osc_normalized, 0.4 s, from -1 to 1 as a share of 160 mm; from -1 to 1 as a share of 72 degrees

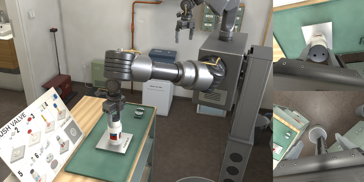R 314 -310 382, 0 0 -100, -48 -88 0, 110. L 451 341 138, 0 0 -100, -22 -98 0, 51. Camera -42 1214 838, 35 -81 -47, -91 -41 2

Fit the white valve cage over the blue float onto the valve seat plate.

[0.000, 0.000, 0.000, 0.000, 0.000, 0.000, -1.00, 0.001, 0.004, -0.001, 0.000, 0.000, 0.000, 0.14]
